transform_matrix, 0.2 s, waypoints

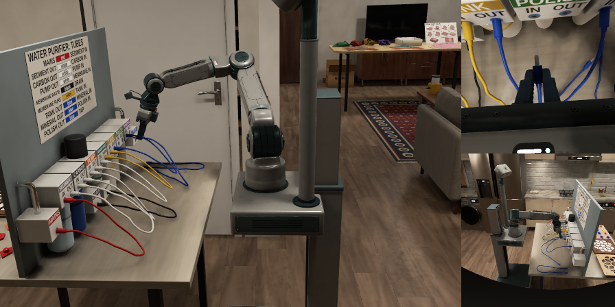R 564 -195 222, 33 0 -94, 1 -100 1, 12. Base. Camera 23 1564 768, 10 -94 -33, -100 -9 -4
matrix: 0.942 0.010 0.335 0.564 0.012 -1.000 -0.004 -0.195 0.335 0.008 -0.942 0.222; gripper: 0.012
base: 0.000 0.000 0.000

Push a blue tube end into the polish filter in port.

matrix: 0.941 -0.003 0.338 0.592 -0.002 -1.000 -0.001 -0.194 0.338 0.000 -0.941 0.202; gripper: 0.000
